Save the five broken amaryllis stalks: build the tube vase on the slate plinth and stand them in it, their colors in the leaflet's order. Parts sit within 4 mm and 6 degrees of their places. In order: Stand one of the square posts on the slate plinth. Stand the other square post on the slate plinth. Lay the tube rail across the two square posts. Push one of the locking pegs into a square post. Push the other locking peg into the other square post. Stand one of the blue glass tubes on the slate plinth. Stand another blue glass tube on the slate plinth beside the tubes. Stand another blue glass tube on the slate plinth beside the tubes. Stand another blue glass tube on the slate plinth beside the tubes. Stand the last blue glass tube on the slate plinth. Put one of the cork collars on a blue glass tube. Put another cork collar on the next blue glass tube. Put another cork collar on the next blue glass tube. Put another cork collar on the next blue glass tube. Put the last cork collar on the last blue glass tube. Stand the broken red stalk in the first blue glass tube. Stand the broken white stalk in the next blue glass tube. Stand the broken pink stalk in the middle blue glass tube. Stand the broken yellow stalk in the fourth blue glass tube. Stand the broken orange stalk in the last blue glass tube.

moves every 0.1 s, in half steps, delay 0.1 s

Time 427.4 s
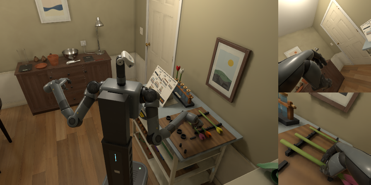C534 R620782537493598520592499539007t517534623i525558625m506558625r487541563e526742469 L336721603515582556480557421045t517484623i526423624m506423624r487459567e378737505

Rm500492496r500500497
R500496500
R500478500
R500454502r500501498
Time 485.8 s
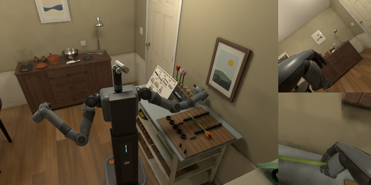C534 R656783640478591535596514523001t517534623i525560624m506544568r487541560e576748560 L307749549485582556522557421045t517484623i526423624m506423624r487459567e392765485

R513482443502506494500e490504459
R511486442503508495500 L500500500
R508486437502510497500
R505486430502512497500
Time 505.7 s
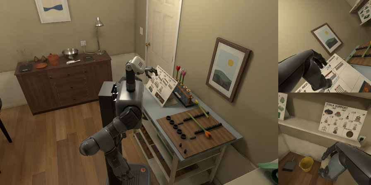C534 R488703379536591520532508406014t517525623i525568625m506544575r487540567e423724436 L533722653557582497418557504045t517484623i526423624m506423624r487459567e445738593

E635500
E612500
E584500
E553500
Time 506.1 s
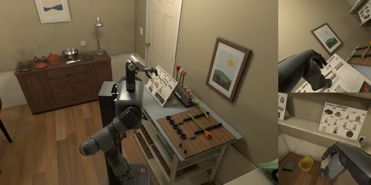C534 R488703379536591520532508406014t517525623i525568625m506544575r487540567e423724436 L533722653557582497418557504045t517484623i526423624m506423624r487459567e445738593

hold
hold
hold
L497500501
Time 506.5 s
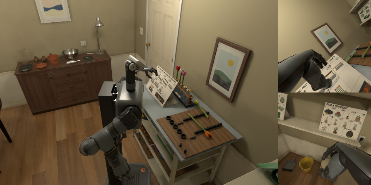C534 R488703379536591520532508406014t517525623i525568625m506544575r487540567e423724436 L533722653557582497418557504045t517484623i526423624m506423624r487459567e445738593

hold
hold
R521500508504494498500 L523500493495504501500t500499500i500501500
R545500518506488494500 L550500484489506503500t500495500i500504500m500504500
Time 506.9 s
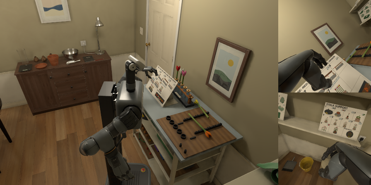C534 R488703379536591520533508406014t517525623i525568625m506544575r487540567e423724436 L533722653557582496418557504045t517484623i526423624m506423624r487459567e445738593

R571502529511482490500 L576500476484510504500
R589502535513476487500 L593500467481512505500t500495500i500504500m500504501
R595500539513474487500 L602500464481512505500t500496500i500504500m500504501
R594502541513474487500 L603498462481512505500t500496500i500504500m500504500
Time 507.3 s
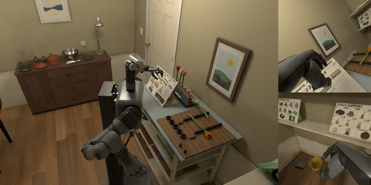C534 R504704386539586533547512413014t517525623i525568625m506544575r487540567e426725430 L550722647554582481417555504036t517479624i526427624m506427624r487459567e450737601

R595502544516472486500 L601498461480514506500t500496500i500504500m500504500
R596502547516472486500 L599500460480514506500i500501500m500502499
R595502551513472487500 L599500457481512507500t500499500i500501500m500501500e559484550
R594502553510472487500 L600500455483510508500t500497499i500501500m500502499
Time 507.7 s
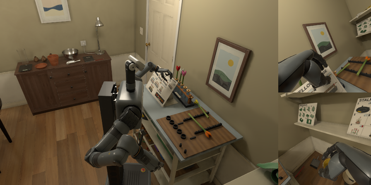C534 R525704397538578550566515426014t517525623i525568625m506544575r487540567e434727419 L572722638547580463415552504028t517475624i526431624m506431624r487459567e462736613

R592500554510472487500 L599500453487510511500t501491498i500504499m500504499r500500497
R589500557512472488500 L598498447488512512500t500498500i500500501m500501500r500501500
R587502560509472489500 L595500443490512513500t500502501i500499501m500499501
R585502564509472489500 L595500441493510515500t499505501r500500502
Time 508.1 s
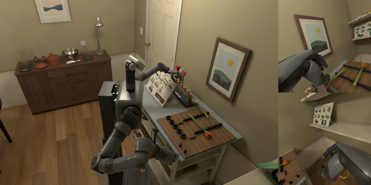C534 R544704409531571563581515443014t517525623i525568625m506544575r487540567e445728408 L593722627536580451411545507022t517471623i525432625m506433624r487460565e477731623

R579500570506470490500 L593498440497508517500
R576500575505470491500 L593498440501506517500
R572500582501472494500 L593498440505504519500
R565500586499472495500 L595498441508500521500
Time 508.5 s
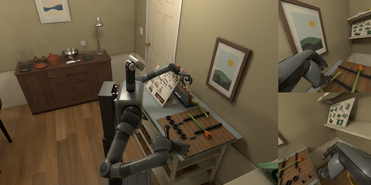C534 R561704425520566572592512464014t517525623i525568625m506544575r487540567e459728399 L613722614521583448406532513027t517475623i525431625m506432625r487460567e495723629

R557500591497472493500 L596498446514496523500
R552500595494472494500 L595498455520492524500
R547498599490474496500 L588496472525486520500
R545498600489474498500 L576494490527480517500
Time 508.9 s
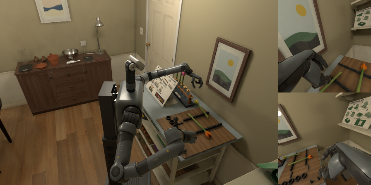C534 R573704446506569572598508484014t517525623i525568625m506544575r487540567e475723391 L633722603506590458402513513027t517475623i525431625m506432625r487460567e518711630

R539498601486474496500 L562496510528476512500
R535496604482476496500e605434482 L554502523527474509500
R526496603476478497500e610430492 L546522528526476507500
R519496596473480498500e616444510 L543544529525478506500
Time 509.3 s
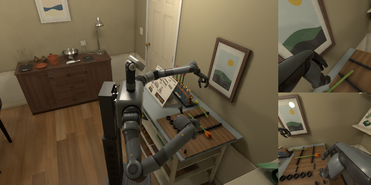C534 R580704467494578563600506502014t517525623i525568625m506544575r487540567e496709385 L646723606503597477400502497027t517475623i525431625m506432625r487460567e533704625

R516496585469484497500e620458526 L534574521518482504500
R516496578467490496500 L522596511512490503500
R517496560465496495500 L510610504507496500500
R519496542464500494500 L502610501
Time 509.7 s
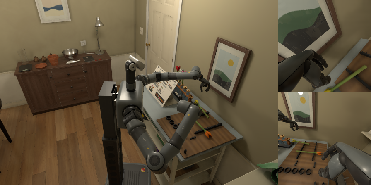C534 R584704484489590542599507511014t517525623i525568625m506544575r487540567e521698389 L652739611501599489401499487027t517475623i525431625m506432625r487460567e538706621

R524496519464504494500 L498610499
R526498500466510494500 L498608499
R528510484467514492500 L499604497e497534486
R529524480467516492500 L499592497
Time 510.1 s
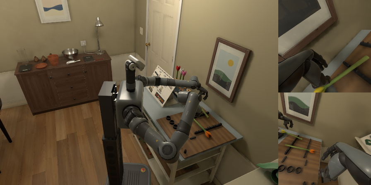C534 R589704486495598518600505504014t517525623i525568625m506544575r487540567e537690398 L652764611501599490401500486027t517475623i525431625m506432625r487460567e537716618

R522548483474512493500 L500572500
R515568488483508494500 L500552500
R507566493490504496500 L500524500
R501548498 L498506499
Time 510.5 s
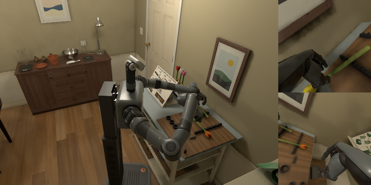C534 R594715483500600501600500495014t517525623i525568625m506544575r487540567e540688401 L652778611501599490401500486027t517475623i525431625m506432625r487460567e537721615

R498526499
hold
hold
R499500502
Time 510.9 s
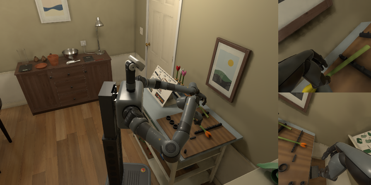C534 R594720482500600500600500495014t517525623i525568625m506544575r487540567e540691400 L652778611502599490401500486027t517475623i525431625m506432625r487460567e537721615

hold
R500500500
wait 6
L501500498
hold
hold
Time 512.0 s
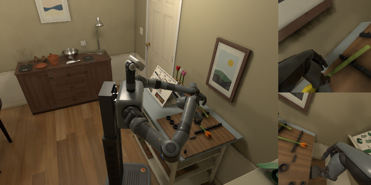C534 R594720483500600500600500495014t517525623i525568625m506544575r487540567e540691401 L652778611502599490401500486027t517475623i525431625m506432625r487460567e537721614

hold
L503510499499500506500
L505522496497502512500
L506530494498502515500
R501500498 L506534494498502515500
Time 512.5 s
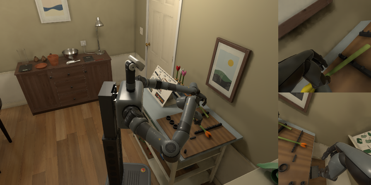C534 R594720483500600500600500495014t517525623i525568625m506544575r487540567e540691401 L652780610497599489401496487027t517475623i525431625m506432625r487460567e540721612

L504526498496502510500
L500520500
L498516503
L499512502
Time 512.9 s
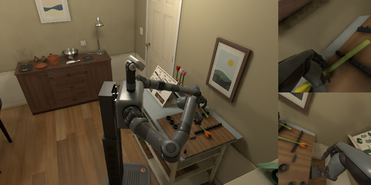C534 R594720482500600500600500495014t517525623i525568625m506544575r487540567e540691400 L653786610489599487401488489027t517475623i525431625m506432625r487460567e545721607

L500508500
hold
R500500500
hold
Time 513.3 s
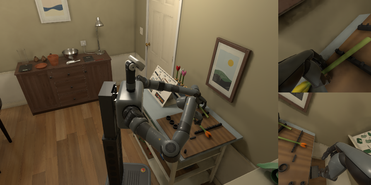C534 R594720482500600500600500495014t517525623i525568625m506544575r487540567e540691400 L652788610490599487401488488027t517475623i525431625m506432624r487460567e546721606

L501500498m500499500
hold
hold
L500504500
L500506500
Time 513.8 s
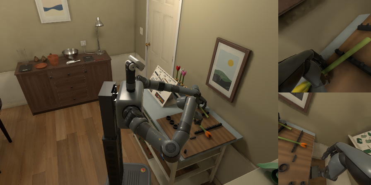C534 R594720482500600500600500495014t517525623i525568625m506544575r487540567e540691400 L653788610490599487401488488027t517475623i525431625m506432624r487460567e546721606

L498506499
Lm500498501
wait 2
L500500500
L500494500m500498502
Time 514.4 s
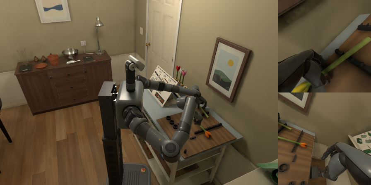C534 R594720482500600500600500495014t517525623i525568625m506544575r487540567e540691400 L653788610490599487401489488027t517475623i525431625m506432624r487460567e546722606

L500492500m500498502
L500492500
L500494500m500501499
hold
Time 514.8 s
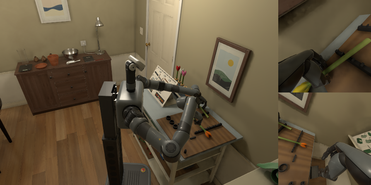C534 R594720482500600500600500495014t517525623i525568625m506544575r487540567e540691400 L653787610490599487401488488028t517475623i525431625m506430626r487460567e546721606

L499498502
hold
Lt500498500i500505499m500503500
Lt500496500i499507499m500505500
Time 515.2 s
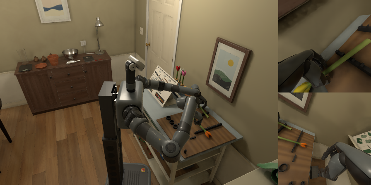C534 R594720482500600500600500495014t517525623i525568625m506544575r487540567e540691400 L653787610490599487401488488028t517475623i525431625m506431625r487460567e546721606

Lt500496500m500505500
Lt500496500i500504500m500505500
Lt500496500i500504500m500505500
Li500504500m500505500
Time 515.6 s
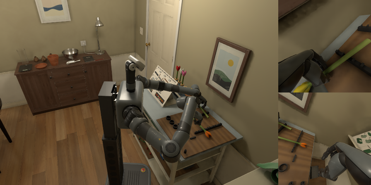C534 R594720482500600500600500495014t517525623i525568625m506544575r487540567e540691400 L653787610490599487401488488016t517470623i525438624m506437625r487460567e546721606

Lt500496500i500504500m500505500
Lt500501500i500499500m500501500
Lt501494498i500502499m500502498r500500499
Lt501488496i500505498m500504497r500500497
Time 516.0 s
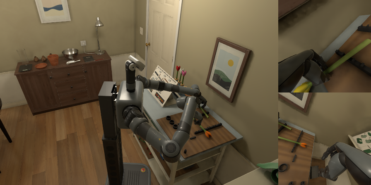C534 R594720482500600500600500495014t517525623i525568625m506544575r487540567e540691400 L653787610490599487401488488013t517469624i525440625m506441625r487460567e546721606

Lt502484495i499507498m500506497
L501500498t501486496r500500497
Lm500507497r500500497
Li499508497r500500497
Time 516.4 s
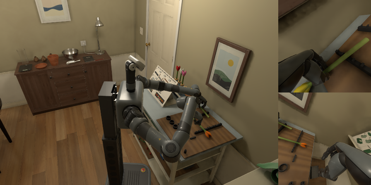C534 R594720482500600500600500495014t517525623i525568625m506544575r487540567e540691400 L653787610490599487401488488009t517466623i525441624m506441624r487459564e546721606

Lr500500497
Lr500500497
hold
Lm500506498r500499497
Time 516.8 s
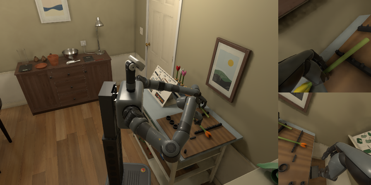C534 R594720482500600500600500495014t517525623i525568625m506544575r487540567e540691400 L653787610490599487401488488008t517466623i525442624m506442624r487459560e546721606

L497498501
hold
Lr500499499
hold
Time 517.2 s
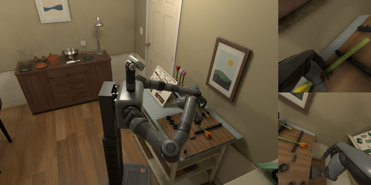C534 R594720482500600500600500495014t517525623i525568625m506544575r487540567e540691400 L653787610490599487401488488008t517466623i525442624m506442624r487458557e545721607

hold
L500484500
L500470500
L499464502
L499468502
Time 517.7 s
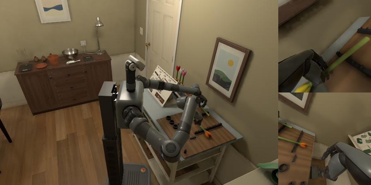C534 R594720482500600500600500495014t517525623i525568625m506544575r487540567e540691400 L653783610490599487401488488008t517466623i525442624m506442624r486458557e545720608

L498480499
L500492500
hold
hold
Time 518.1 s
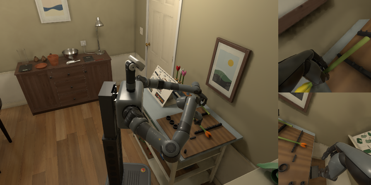C534 R594720482500600500600500495014t517525623i525568625m506544575r487540567e540691400 L653779610490599487401488488008t517466623i525442624m506442624r486458557e544719609

hold
L499476497
L499450497
R498500499 L499426502
L497412501e497464524
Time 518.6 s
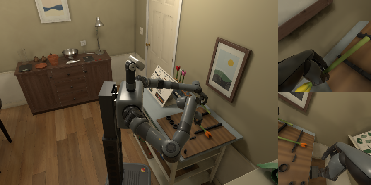C534 R594720482500600500600500495014t517525623i525568625m506544575r487540567e540691400 L653774610490599487401488488008t517466623i525442624m506442624r486458557e544718611

L499400502
L499394502
L499392497
L501392498
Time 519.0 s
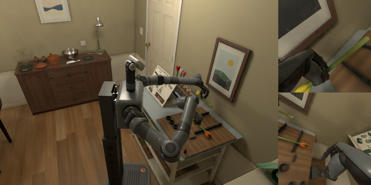C534 R594720482500600500600500495014t517525623i525568625m506544575r487540567e540690400 L653754610490599487401489488008t517466623i525442624m506442624r486458557e543710615

L500392500
L500390500502500501500
L498390499
L499390502
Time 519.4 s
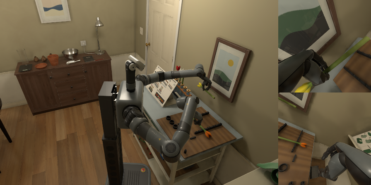C534 R594720482500600500600500495014t517525623i525568625m506544575r487540567e540690400 L653730610490599487401488488008t517466623i525442624m506442624r486458557e546701616

L495394509505498503500
L491398518512498503500
L485418533521496504500
L479442546529496506500e502458504
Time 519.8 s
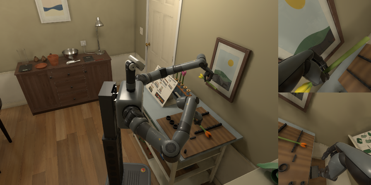C534 R594720482500600500600500495014t517525623i525568625m506544575r487540567e540690400 L652707612489599492402488487008t517466623i525442624m506442624r486458557e550691614

L478470552535494507500
L477490554537494509500
L479502550537496509500
L478502548535496507500
